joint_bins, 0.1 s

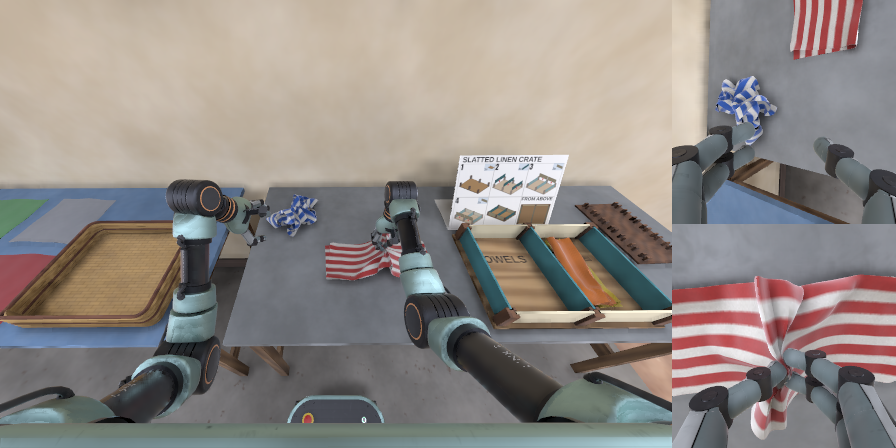R joints 36 -8 69 -5 -105 -88, 595 -166 98, 0 3 -100, -3 100 3, 0, tips 0 -6 143, 12 7 145, -12 7 145. L joints 22 8 115 23 -107 8, 561 211 242, 46 -24 -86, -88 0 -47, 52, tips 0 35 145, 12 -34 146, -12 -34 147. Torso joints 747. Base. Head 0 48. Camera 131 0 728, 67 0 -74, 0 -100 0

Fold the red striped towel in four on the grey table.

129 128 131 128 124 128 0 128 128 128 128 128 128 128 128 128 128 128 128 128 128 128 106 128 128 128 128 128 128 128 128 128 128 128 128 128 128 128
